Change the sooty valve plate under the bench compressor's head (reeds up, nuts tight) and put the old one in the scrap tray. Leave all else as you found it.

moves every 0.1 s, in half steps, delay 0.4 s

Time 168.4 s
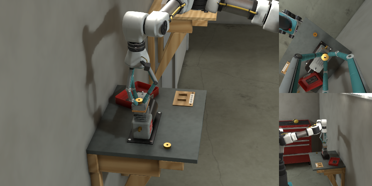C531 R492717605500600500404500528021t500482699i514508699m485509699e549644678

R502496499500610500500t500506498i492496497m507493497
R501498497500566500500t500507498i491495497m508492497
Ri492495497m507493497
hold
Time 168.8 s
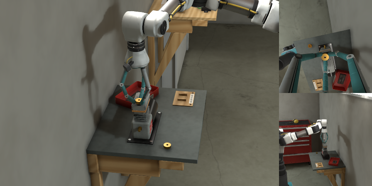C531 R492717606500600500456500590021t500482699i514508699m485509699e550640678

Ri491494497m509492497
Rt500508498i490493496m510491496
Rt500507498i492495497m508493497
R503496497500496500500t500502499i497498499m503498499
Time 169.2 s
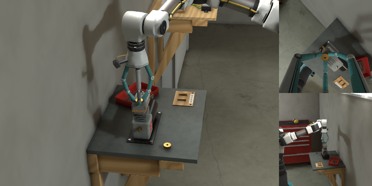C531 R492717606500600500493500600021t500482699i514508699m485508699e551639677

R505496496500488500500t500499500i501500500m499500500
R505496496501466502500t500498500i501501500m499501500
R506496498501440502500t500498500i502501500m498501500e498508505
R504496499501406502500t500497500m498501500
R504496499500376500500t500499500i502500500
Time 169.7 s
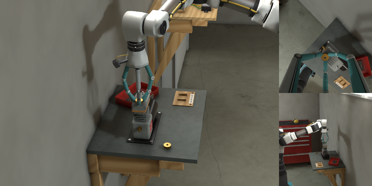C531 R492717606500600500491500600023t500482698i515509699m484509699e551639677

R504498499500354500500t500499500i503501500m498501500e493532505
R502500499502344499500i503502500
R501498497500340500500t500498501e493528505
R503498497501340502500i501501500
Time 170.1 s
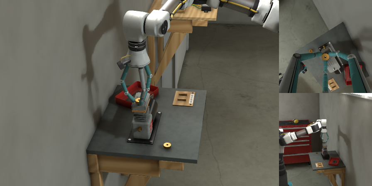C531 R493717605499600500452500588029t500479699i517510699m482510699e550640678

R501498497500338500500e494524502
R504500499501338502500
R502498499503338501500
R504498499503338501500e494526500
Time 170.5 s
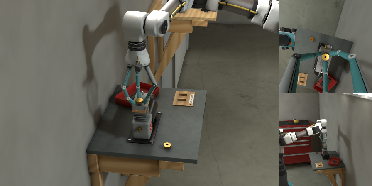C531 R492717606500600500403500523033t500477699i520512699m480511699e549645679

R502498499502340499500
R501498497502340499500e497516497
R501498497500340500500
R501498497500338500500
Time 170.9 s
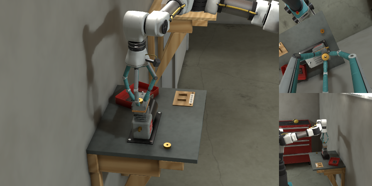C531 R493717606499600500419499441033t500477700i520512699m480511699e548649680

R504496499500338500500e496520500
R504498499501338502500
R503498497501338502500e498514501
R504498499501338502500
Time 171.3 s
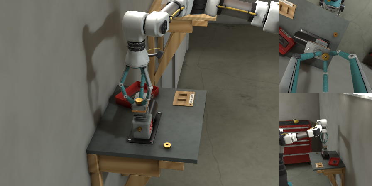C531 R492717606500600500492500400033t500477700i520512699m480511699e548651679

R502498499501338502500
R501498497500340500500e497516497
R501498497500340500500
R501498497503340501500
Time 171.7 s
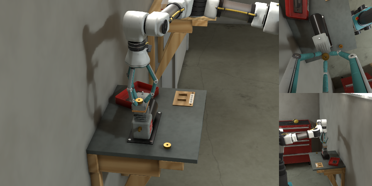C531 R493717606500600500571500429033t500477700i520512699m480511699e547654680

R503498497501338502500e497512497
R504498499501346502500
R504498499500386500500
hold
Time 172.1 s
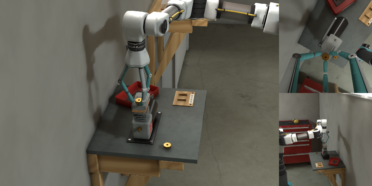C531 R492717606500600500600500507033t500477700i520512699m480511699e547656680

R501498497500472500500
R501498497
hold
hold
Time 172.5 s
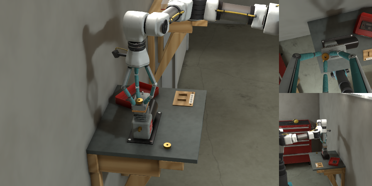C531 R493717606500600500573500568033t500477700i520512699m480511699e547658680

R504498499500502500500t500503500i498499500m502499500
R504498499500506500500t500505500i496498500m504498500
R504498499500508500500t500505500i496498500
R501498497500518500500t500504500i497498500m503498500
R501498497500556500500t500504499i496497499m505497499e502492499
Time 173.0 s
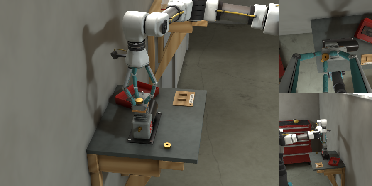C531 R492717606500600500570500571033t500477700i520512699m480511699e547658679

R501498497500602500500t500508497i491495497m510494497
R502496499500640500500
R502498499500658500500t500508498i490495497m509493497e499490498
R502496499500666500500
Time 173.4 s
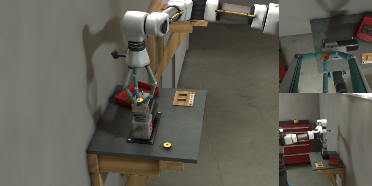C531 R493717606500600500575500567024t500482700i516509699m484509699e547658680

R502496499502668499500i489495497m510492496
R502496499500668500500e501486497
R504498499500668500500t500508497i489494496
R504498499500668500500e504480499
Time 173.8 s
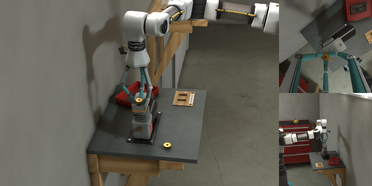C531 R492717605500600499600500503022t500484699i515509699m485510699e547656680

R504498499500668500500t500507498i490495496
R502496499500668500500
R502498499500668500500e504484499
R502496499500668500500t500509498i489494497m511491496
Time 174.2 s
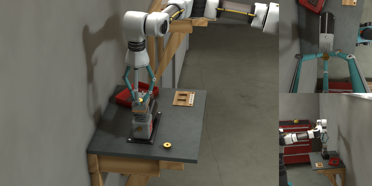C531 R492717606499600500565500424021t500484699i515509699m485509699e547654680

R504496499500668500500
R503496497500668500500e505480496
R503498497498668501500t500507498i489495496m509492496
R503498497498668501500t500506498i491496497m508493497
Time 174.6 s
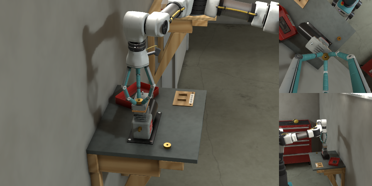C531 R492717606499600500481500402021t500484699i515509699m485509699e548651680

R503498497498668501500t500505498i492497497m507494497e503482497
R501498497500668500500i493497498m507495498
R501498497500668500500i492496497m507494497e506472493
R501496497500668500500t500508498i489495496m510492496
